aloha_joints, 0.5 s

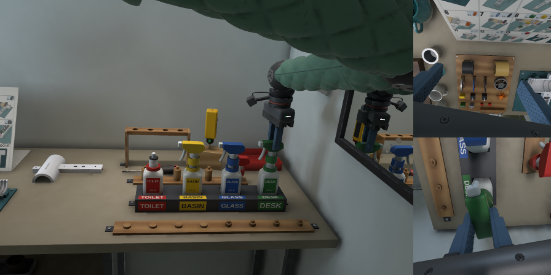R joints 51 69 -66 88 77 -76 -93, 738 -620 1006, 0 0 -100, 94 35 0, 23. L joints 35 66 -37 99 71 -94 22, 717 568 1108, 0 0 -100, 0 -100 0, 110. Torso joints 930. Base. Camera -257 -467 1383, 93 5 -35, 8 -99 7
[0.611, 1.150, -0.638, 1.727, 1.235, -1.633, 0.392, 1.00, 0.887, 1.196, -1.158, 1.529, 1.341, -1.323, -1.621, 0.21, 0.930, 0.000, 0.000, 0.000]

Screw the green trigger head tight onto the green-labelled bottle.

[0.611, 1.150, -0.638, 1.726, 1.235, -1.634, 0.392, 1.00, 0.855, 1.189, -1.113, 1.526, 1.329, -1.339, -1.001, 0.00, 0.930, 0.000, 0.000, 0.000]
